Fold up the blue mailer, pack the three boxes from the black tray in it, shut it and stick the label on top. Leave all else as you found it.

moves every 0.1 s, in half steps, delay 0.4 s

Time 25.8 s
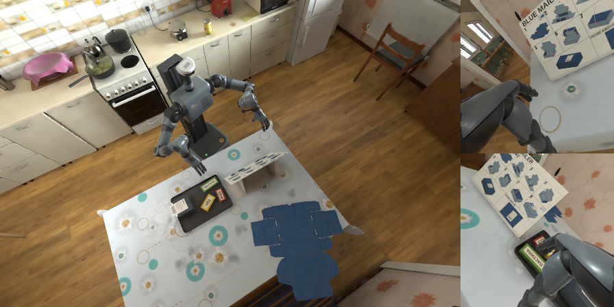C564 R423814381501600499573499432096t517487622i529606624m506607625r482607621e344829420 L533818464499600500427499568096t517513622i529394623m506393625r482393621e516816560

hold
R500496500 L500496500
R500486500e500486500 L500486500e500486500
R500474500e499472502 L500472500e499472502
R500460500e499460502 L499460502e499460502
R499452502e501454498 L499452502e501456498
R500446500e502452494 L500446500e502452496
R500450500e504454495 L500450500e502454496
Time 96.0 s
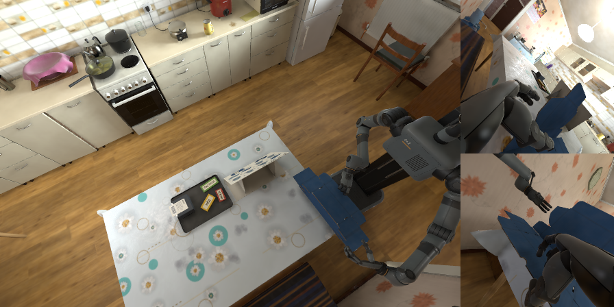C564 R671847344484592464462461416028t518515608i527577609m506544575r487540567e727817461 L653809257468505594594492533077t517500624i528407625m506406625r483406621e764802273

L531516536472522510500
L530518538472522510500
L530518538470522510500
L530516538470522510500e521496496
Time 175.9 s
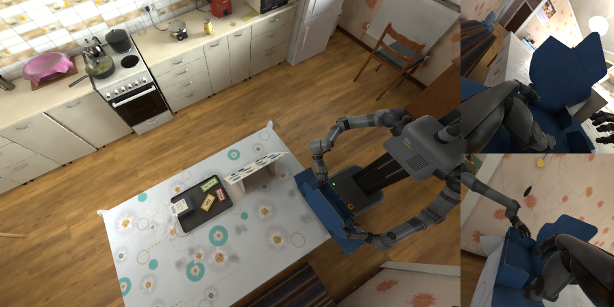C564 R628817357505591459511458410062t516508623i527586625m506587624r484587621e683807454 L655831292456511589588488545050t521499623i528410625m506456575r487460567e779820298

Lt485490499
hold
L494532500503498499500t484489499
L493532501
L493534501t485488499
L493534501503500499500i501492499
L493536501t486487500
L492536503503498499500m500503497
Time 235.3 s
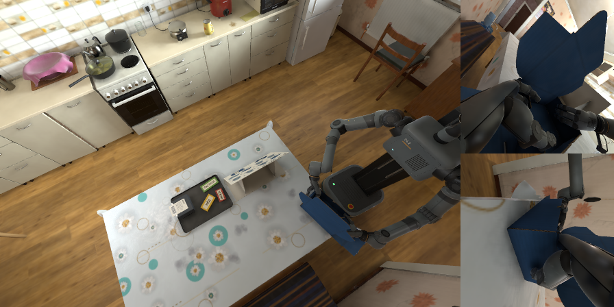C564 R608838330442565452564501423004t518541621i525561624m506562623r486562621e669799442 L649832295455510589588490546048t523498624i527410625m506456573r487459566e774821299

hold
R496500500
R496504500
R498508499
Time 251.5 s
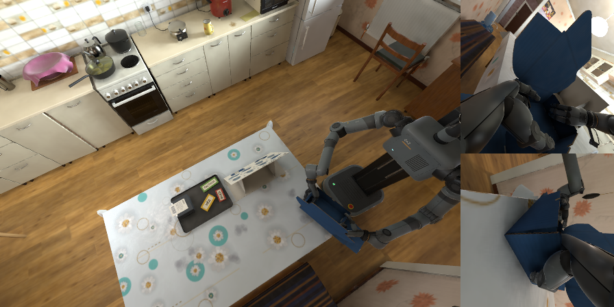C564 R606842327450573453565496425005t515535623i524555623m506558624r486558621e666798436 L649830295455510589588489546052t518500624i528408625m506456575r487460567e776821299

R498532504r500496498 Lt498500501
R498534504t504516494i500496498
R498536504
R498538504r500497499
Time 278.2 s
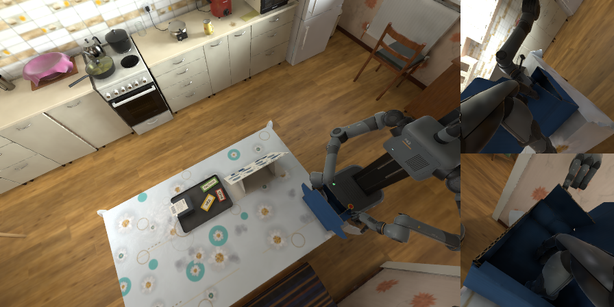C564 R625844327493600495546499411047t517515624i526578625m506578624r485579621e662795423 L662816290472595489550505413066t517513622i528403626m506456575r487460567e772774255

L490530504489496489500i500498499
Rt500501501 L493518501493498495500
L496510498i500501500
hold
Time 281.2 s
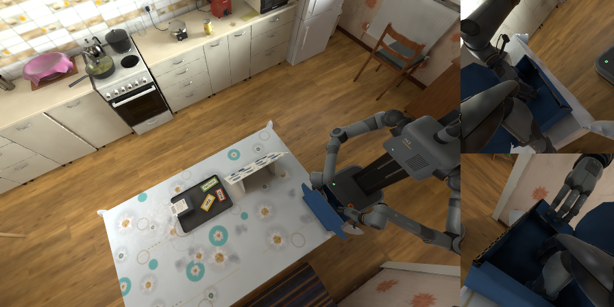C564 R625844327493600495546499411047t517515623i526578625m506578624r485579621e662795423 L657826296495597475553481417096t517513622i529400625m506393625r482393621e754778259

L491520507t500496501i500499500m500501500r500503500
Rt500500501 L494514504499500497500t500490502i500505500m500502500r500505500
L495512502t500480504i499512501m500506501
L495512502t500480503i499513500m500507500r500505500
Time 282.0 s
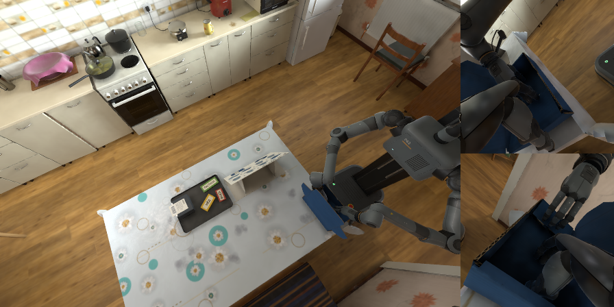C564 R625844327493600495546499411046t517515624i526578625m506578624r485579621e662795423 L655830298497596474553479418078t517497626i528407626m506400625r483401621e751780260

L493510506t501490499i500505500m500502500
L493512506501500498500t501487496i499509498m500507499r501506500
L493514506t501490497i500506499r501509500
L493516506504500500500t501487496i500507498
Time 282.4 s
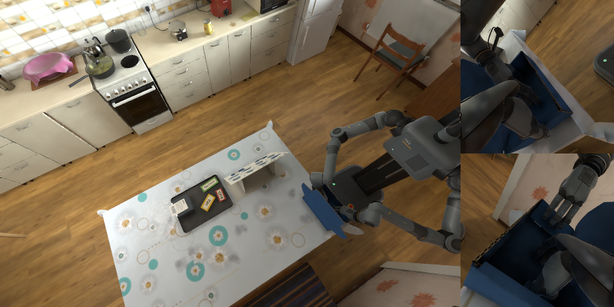C564 R625844326493600496546500411047t517515624i526578625m506578624r485579621e662795423 L655832298499596472553477418051t517482626i527420625m506408625r483407621e750780261

R498522504 L493516506506502500500t501492498i500502500m500501500
L495520502508502501500t501494499i500499500m500499500
Ri501506501 L496524498512502503500t501497500i501495501m500500501
L498526495514502503500t501499500i501494501m500503501r500502500
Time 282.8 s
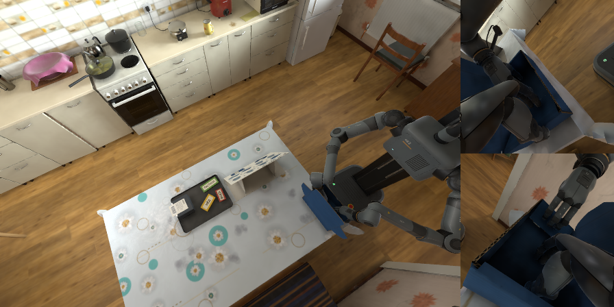C564 R625844326493600496546499411047t517515624i526578625m506578624r485579621e662795423 L655833298499596472553477418047t516484624i526426624m506415624r484415621e749781261

L500524494514502502500t500501500i500495501m500505501
R499522502 L501522492513502501500i500501500m500503500r500504500
Rt500499500 L501520492510500502500t500499500i500501500r500505500
L499516491510500502500t501492499i500505499m500501499r501506500
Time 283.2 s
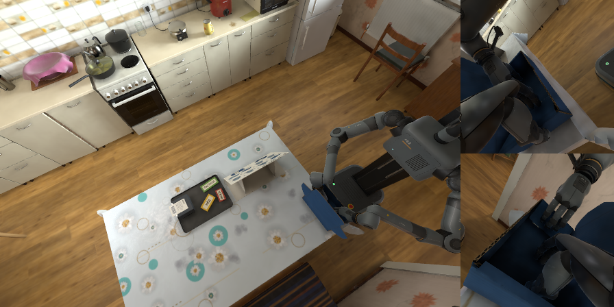C564 R625844327493600495546499411046t517515624i526578625m506578624r485579621e662795423 L655836299497598479552483416050t516486624i526424624m506415625r484417621e751782261

L500514494508502501500
R500522500i500504500 L501514492506502500500i500504500m500502500r500503500
Rt500498500 L501514492508500501500t500495500i500504500m500502500r500503500
L501514492508500501500t500494500i500505500m500502500
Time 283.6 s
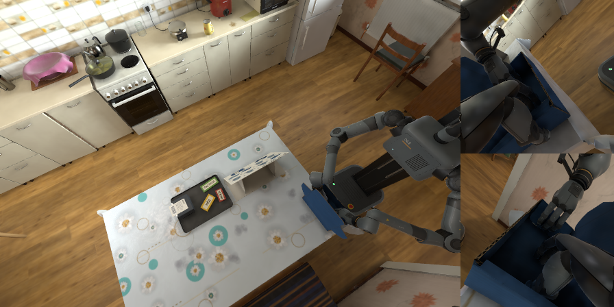C564 R625844327493600495546499411046t517516624i526579625m506578624r485579621e662795423 L655840298496599488552492415049t517486624i526422625m506419625r485422621e753784262

L501512492506500500500t500494500i500505500m500503500r500503500
L500512494504500500500t500494499i500506500m500504500r500503500
L500510494t500493499i500507499m500504500r500503500
L500508494t500492499i500507499m500504500r500503500
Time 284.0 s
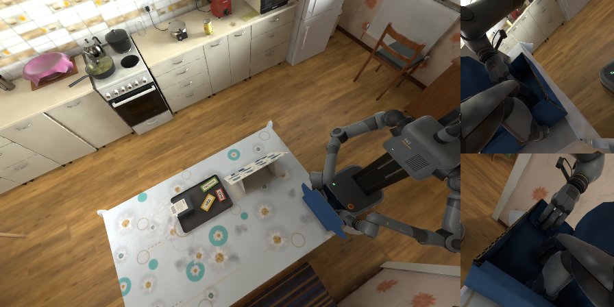C564 R625844327493600495546499411047t517515623i526578624m506578624r485579621e662795423 L656842297494600494551498414040t517479623i526425624m506421624r485427621e755785262

L500508494t501492499i500507499m500504500r500503500
L501508492t501492498i499508498m500504499r500503500
Ri500505501 L503508493t501490498i499510498m500504499
Lt501490498i499511498m500504499r500503499
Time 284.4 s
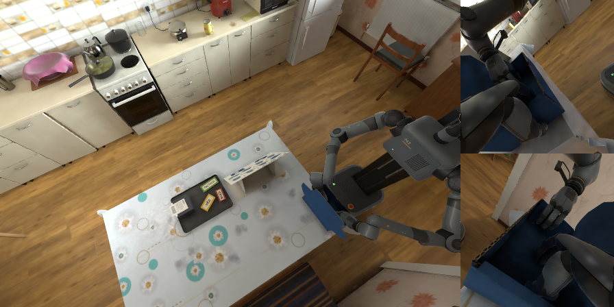C564 R625844326493600496546499411047t517515623i526578624m506578624r485579621e662795423 L656843296494600496551500414029t517474623i526430624m506426624r485430621e756786262

L500508494t501490498i499512498r500503499
L500508494501500498500t501488497i499513497m500504499r500504499
Lt501487496m500504499r500503499
R499522502 Lt501486496i499514496
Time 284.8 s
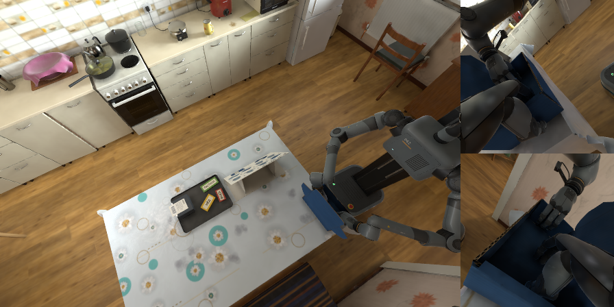C564 R625844327493600495546499411047t517515623i526578624m506578624r485579621e662795423 L657843295494600496551500414024t517471622i526431624m506429624r485431621e757786262

Lt502485496m500504499
Rt500499501
Lt502484495i499515496m500505499r500503499
Lt502483495i499516496
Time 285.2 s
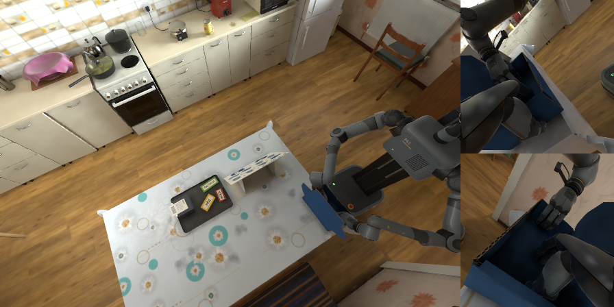C564 R625844327493600495546499411047t517515623i526578625m506578624r485579621e662795423 L657843295494600497551501414023t517470623i526431625m506430624r486432621e757786262

Lt502482494r500504499
R499522502
Lt503480493i499517495m500506498
hold
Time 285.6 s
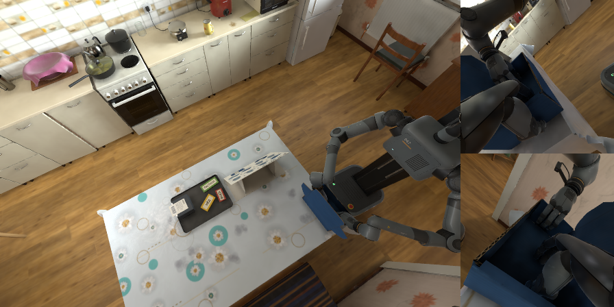C564 R625844327493600496546499411046t517516624i526579625m506578624r485579621e662795423 L657843295494600497551501414022t517470623i526431624m506431624r486432621e757786262

Rt500498500 Lt503479492i499518494
Lt503477492i498520494m500508498r500504499
L499508497t503477491r500504499
Lt503476491i499518494
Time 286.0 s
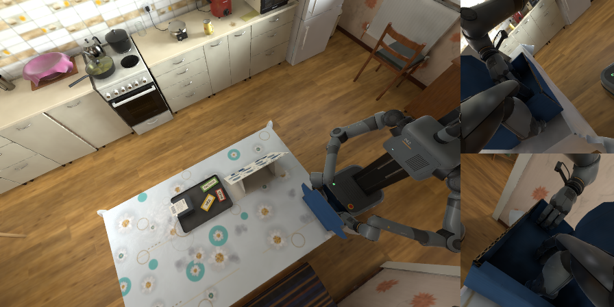C564 R625844327493600496546500411046t517516624i526578625m506578624r485579621e662794423 L657843295494600497551501414022t517469622i525432625m506431624r486432621e757786262

Lt504476490i499517494m500505498r500503500
Rt500499499
R498522504 L497504503t504477491i499516495m500504499
L496500505m500503500r500502500
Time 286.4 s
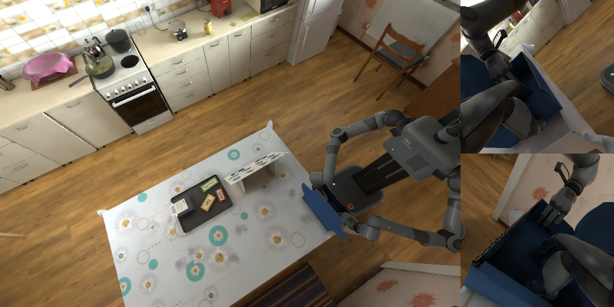C564 R625844326493600496546499411047t517515624i526578625m506578624r485579621e662795423 L657844295494600497551500414013t516466622i525437624m506436623r486436620e757786262

L493498506502502501500m500504500
Ri501506501 L494496504t504478491i499515494m500505499
L496492505i499515494r500502500
Rt499500501 L496492505t504477491i499516494m500505498
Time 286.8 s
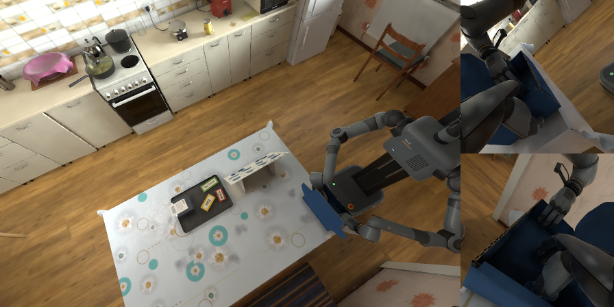C564 R625844326493600495546499411047t517514623i526577625m506578624r485579621e662795423 L658844294494600496552500414004t516462621i525442623m506440622r486438620e757786262

Ri501506501 L494492504m500506498
R499522502 L495492502t504476490r500502500
Li499516493
R499522502i501506500 L494498504
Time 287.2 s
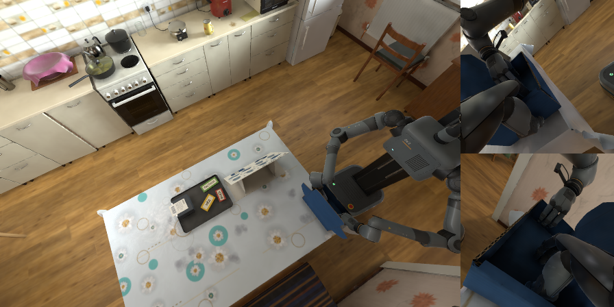C564 R625844326493600495546498411047t517514623i526578625m506578624r485579621e662795423 L658844294494600497551500414004t516462621i525442623m506441623r486439620e758786261

L493502506m500506497r500503499e496494498
L493504506500500500500
L493506506
L493508506
hold
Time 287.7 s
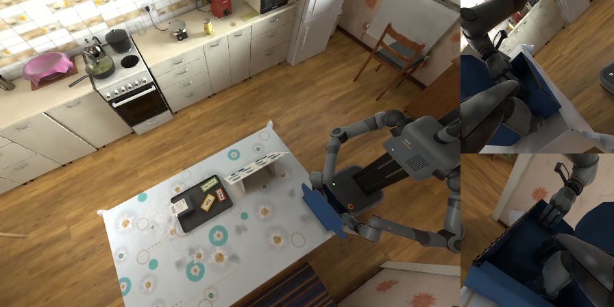C564 R625844327493600495546499411046t517515624i526578625m506578624r485579621e662795423 L658844294494600497551500414004t516462622i524442624m506441623r486440620e758786261

hold
L494506504t502486495i499509497m500503499r500501500
Ri501507501 Lt500499500i500501500m500501500r500501500
L494504504499500502500t500501500i500499500m500499500r500499500
L494502504498500504500t500499500i500500499
Rt500500499 L493500501497500507500t500498499i500499500
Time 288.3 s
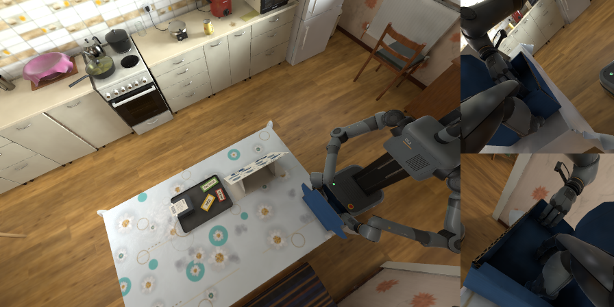C564 R625844327493600496546500411047t517515624i526578624m506578624r485579621e662794423 L658844294494600496551500414004t516462622i524443624m506442623r486441620e757785261

L490498498494500510500t500499499i500498500m500498500r500498500
L487494495491500518500t500501499i500495500m500496500r500496500
L483492493486500524500t500501499i500496500m500498500
Rt500500501 L481492492482500529500
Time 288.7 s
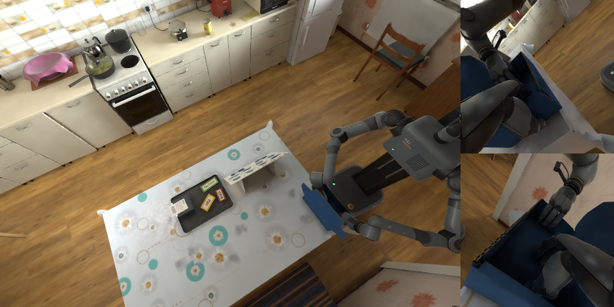C564 R625844327493600496546499411046t517515624i526578625m506578624r485579621e662794423 L657844294492600495551500414009t516467623i525442623m506441623r486440620e758785261

L482494491481500531500t500499499
L482496491482502529500
L482496491481502531500
Rt500499500 L480498490483500532500
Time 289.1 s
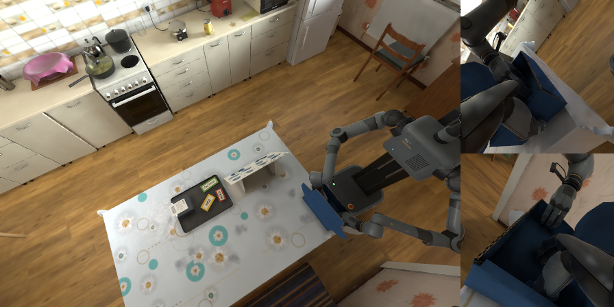C564 R625844327493600495546498411047t517515623i526579625m506578624r485579621e663794423 L655842293477596486551500414014t516469622i525438624m506438623r486437620e761785261

Ri500505500 L481500488483500532500t500498499
L481502488481500531500t500498500
Rt500499500 L482502491482500529500t501504502i500500501m500499502r500501501
Ri500505501 L484502491487500523500i500502501m500501502r500503501
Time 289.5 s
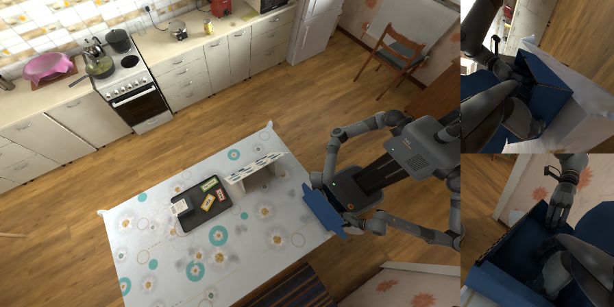C564 R625844327493600495546499411046t517516624i526579625m506578624r485579621e662794423 L651840291458588475551500414015t516469622i525437624m506438623r486436620e767787261

L488504493489500517500t500504501m500502501r500504500
L493506495i500505500m500505500r500505500
L497506497497500503500i499505500m500505500r500505500
L497504497i499505500m500505500r500505500
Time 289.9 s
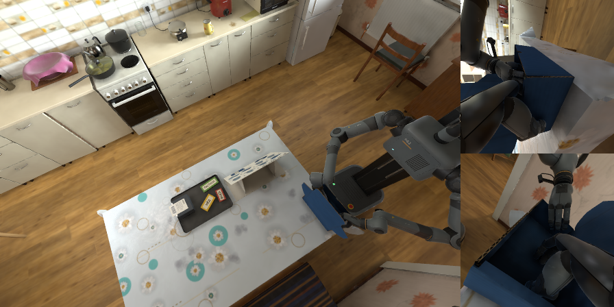C564 R625844327493600496546499411047t517515623i526579624m506578624r485579621e662794423 L646839288438570464551501414016t517470623i525437624m506438624r486437621e772794265

Li499506500m500505500r500505500
Li499506500m500505500r500505500
L497504497t500495499i500503498m500501499r500505500
Rt500499501 Lt501485497i499507497m500502498r500503499
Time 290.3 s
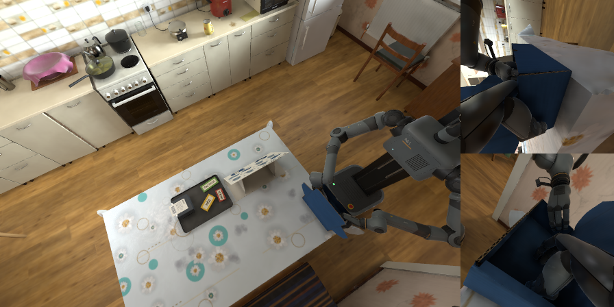C564 R625844327493600495546499411047t517515623i526578625m506578624r485579621e662794423 L645839288434565461551500414015t517473623i525442625m506442624r486442621e774797268

Lt503475492i499512494m500505497r500505498
Lt504471488i499516492m500508496r500506497
Rt500498500 Lt504473489
Lt504472488i498518491m500510495
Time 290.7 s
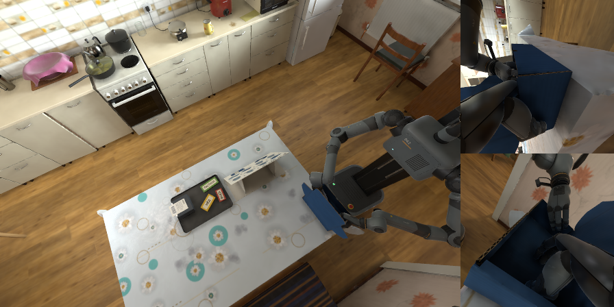C564 R625844327493600495546499411046t517515623i526579625m506578624r485579621e662794423 L645839288434564461551500414008t517471623i524446625m506446624r487447622e774797268

Lm500510496
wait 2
L497508497t503474490i499516493m500509496
L497512497t503478491i499514494m500507496r500505498
L499518497t503480493i499513495
L497526497t503482494i499512495m500506497
L499532497t503483495i499511496m500505498r500504498
